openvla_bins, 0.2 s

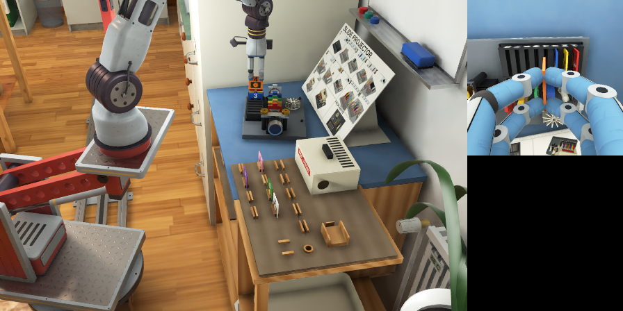R 80 -283 1628, 1 79 61, 7 -61 79, 0, tips 19 -8 146, 18 7 147, -18 7 147, -18 -8 147. Base. Camera 924, -1 -79 -61

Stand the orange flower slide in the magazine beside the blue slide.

128 142 140 128 127 128 0 128 128 128 128 128 128 128 128 128 128 128 128 128 128 128
